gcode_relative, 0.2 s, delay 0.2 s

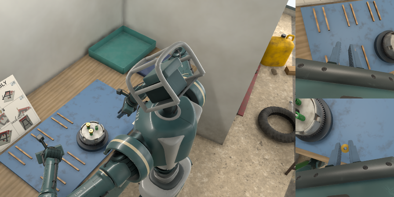R 367 -158 952, 42 22 -88, 47 -88 0, 19. L 457 263 997, 59 -30 -75, -44 -90 1, 21. Base. Camera -285 737 2233, 34 -61 -72, -82 -56 9

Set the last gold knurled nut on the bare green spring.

T1 G91 G1 X11.8 Y40.5 Z13.2 A0.3 B0.1 C4.0 S13.5
